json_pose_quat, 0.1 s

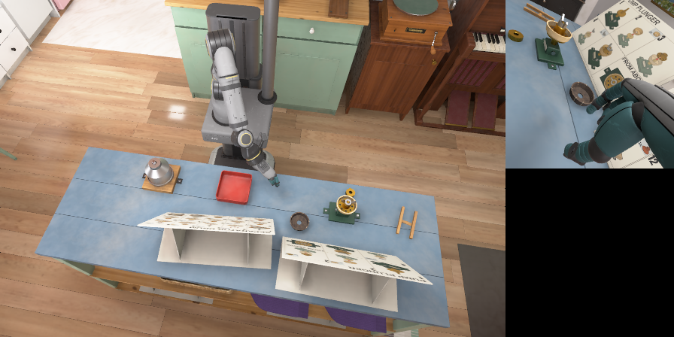R 377 234 119, -8 18 -98, 71 70 7, 31, tips 13 9 104, 13 69 105, 5 36 62. Base. Camera 964 264 1203, -50 -9 -86, -16 99 -1
{"arm": {"position": [0.377, 0.234, 0.119], "rotation": [0.072, -0.378, -0.920, -0.068], "gripper": 0.031, "thumb": [0.013, 0.009, 0.104], "index": [0.013, 0.069, 0.105], "middle": [0.005, 0.036, 0.062]}, "base": [0.000, 0.000, 0.000]}

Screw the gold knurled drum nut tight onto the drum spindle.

{"arm": {"position": [0.363, 0.311, 0.102], "rotation": [0.053, -0.317, -0.945, -0.055], "thumb": [0.013, 0.010, 0.104], "index": [0.013, 0.070, 0.105]}}
